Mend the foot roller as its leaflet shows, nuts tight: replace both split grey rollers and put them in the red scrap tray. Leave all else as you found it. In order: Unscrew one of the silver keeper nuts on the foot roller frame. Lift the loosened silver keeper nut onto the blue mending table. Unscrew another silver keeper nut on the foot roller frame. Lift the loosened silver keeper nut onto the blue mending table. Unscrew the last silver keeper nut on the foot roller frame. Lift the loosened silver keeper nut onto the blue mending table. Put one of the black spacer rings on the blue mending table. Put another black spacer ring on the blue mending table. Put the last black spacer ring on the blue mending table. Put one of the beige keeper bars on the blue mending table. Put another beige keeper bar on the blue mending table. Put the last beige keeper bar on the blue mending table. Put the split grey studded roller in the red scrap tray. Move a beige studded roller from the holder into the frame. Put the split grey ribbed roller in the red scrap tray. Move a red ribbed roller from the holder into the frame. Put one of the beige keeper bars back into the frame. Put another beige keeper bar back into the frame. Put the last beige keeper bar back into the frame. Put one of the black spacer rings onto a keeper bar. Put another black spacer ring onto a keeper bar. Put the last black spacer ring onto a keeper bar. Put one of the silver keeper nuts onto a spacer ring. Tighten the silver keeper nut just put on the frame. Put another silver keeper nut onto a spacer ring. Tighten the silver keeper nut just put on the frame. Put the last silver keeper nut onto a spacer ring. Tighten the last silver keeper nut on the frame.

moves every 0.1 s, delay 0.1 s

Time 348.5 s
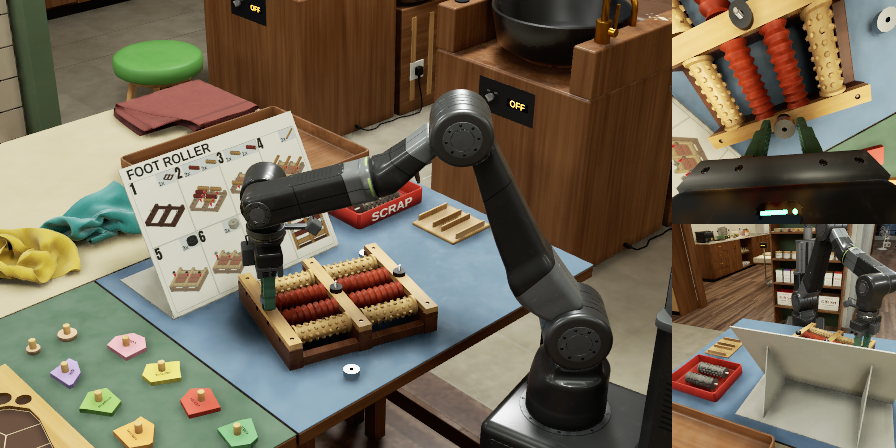C529 R466776669500600500517500401037e548680648

R501499500500477500500
R502499500500456500500
R502499500500446500500
R501499500500445500500
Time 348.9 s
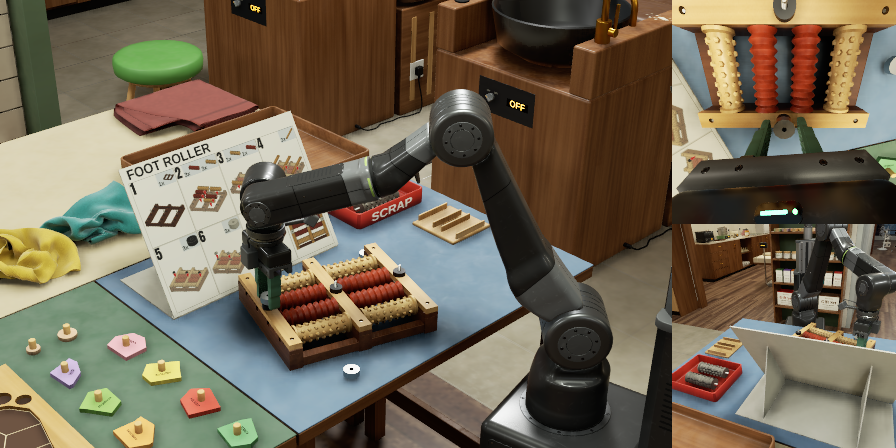C529 R466776669500600500567500426037e548680648

R501499500500445500500
R501499500500445500500
R501499500500445501500
R501499500500445501500
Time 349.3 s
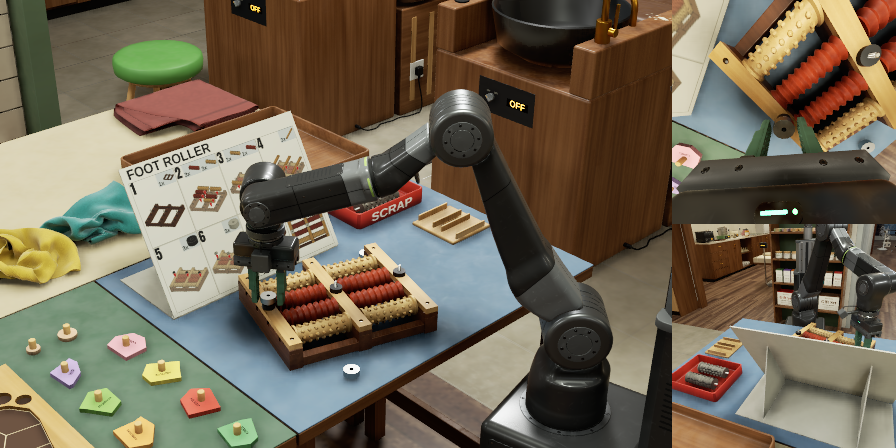C529 R466776669500600500600500501037e548680648

R502499500500445500500
R501499500500445500500
R501499500500445500500
R501499500500445500500
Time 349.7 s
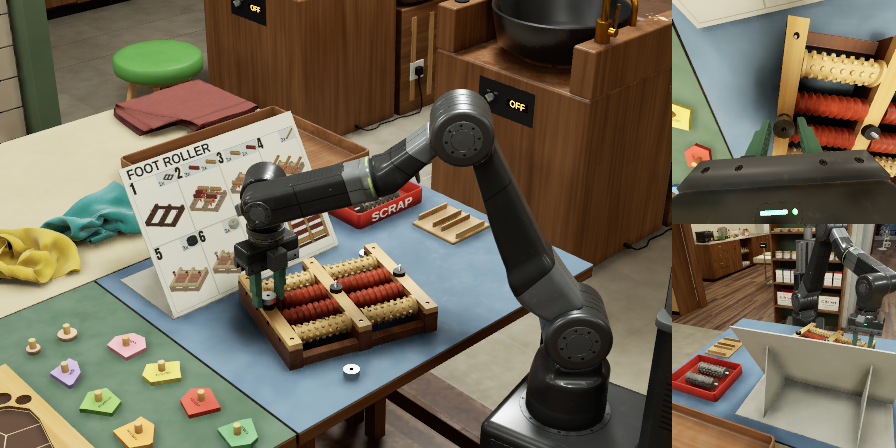C529 R466776669500600500565500576037e548680648

R501499500501445500500
R502499501501445500500
R502499500500445500500
R501499500500446500500
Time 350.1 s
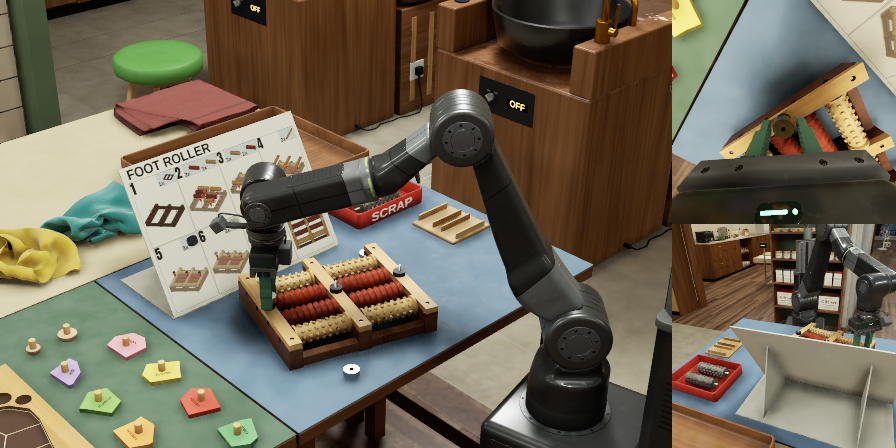C529 R466776669500600500486500599037e548680648

R501499500500446500500
R501499500500445500500
R501499500500445500500
R501500500500445500500
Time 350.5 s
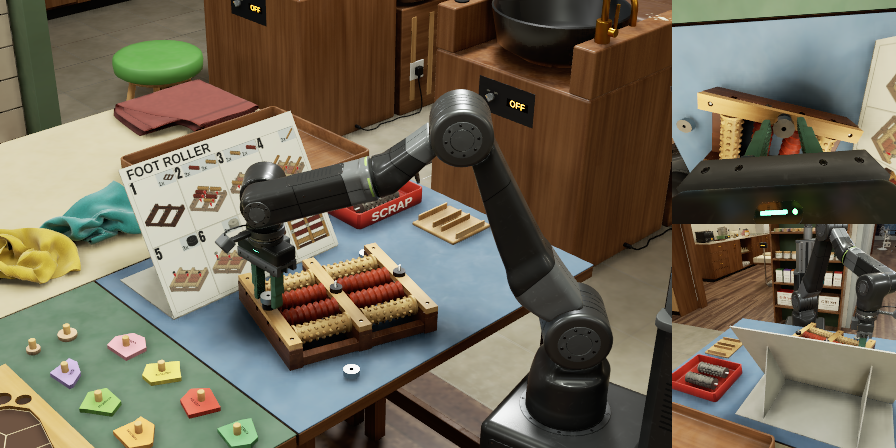C529 R466776669500600500417500556037e548680648

R501500500500445501500
R501499500500445501500
R502498500500445500500
R502499500500445500500
